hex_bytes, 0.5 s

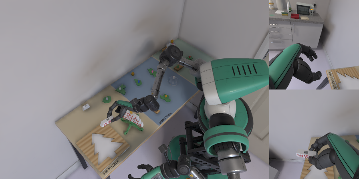R -111 927 568, -63 64 -45, -59 0 81, 11, tips 15 33 124, 24 58 125, 7 59 125, -10 43 56, -22 42 51. L 8 952 312, -55 70 45, 63 0 78, 40, tips 15 -19 124, 24 -74 125, 7 -74 125, -10 -40 66, -21 -39 60. Base. Camera 1235, 0 78 63, 100 0 0

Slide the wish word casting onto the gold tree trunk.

6776577637A46A1857FFF800800800800800800800800800800800800800800800800800800800800800967800800800800800800800800800800800800800800800800800800
